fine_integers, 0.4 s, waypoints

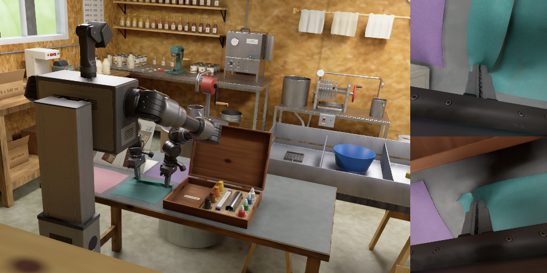R 448 -178 14, 1 10 -99, -100 3 0, 2. L 466 0 15, 0 -10 -99, -100 3 0, 2. Base. Camera -1246 -895 924, 90 28 -32, 31 -95 6
44821,-17832,1443,-21343,21984,1043,228,46640,-32,1499,21377,-21977,1135,219,0,0,0

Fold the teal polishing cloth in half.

43988,-17915,1820,-21353,22046,1112,0,45863,1,1823,21357,-21983,1154,113,25,0,9
